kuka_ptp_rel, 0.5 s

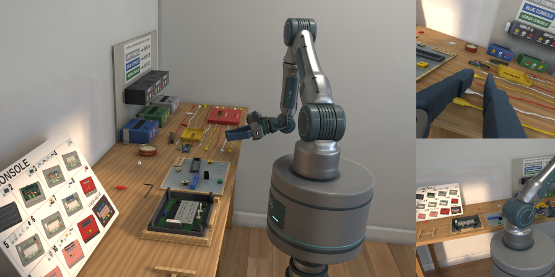R joints 96 46 133 100 74 1, 223 -430 61, 93 -26 -27, -27 -96 0, 25. Torso joints 130. Base. Camera 675 1180 660, -21 -91 -35, -98 21 4

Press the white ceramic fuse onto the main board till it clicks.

PTP_REL {A1 0.03, A2 -0.19, A3 0.40, A4 0.07, A5 0.07, A6 -0.35}
SET_base({forward 13.3, left 31.9, turn_left 0.00})
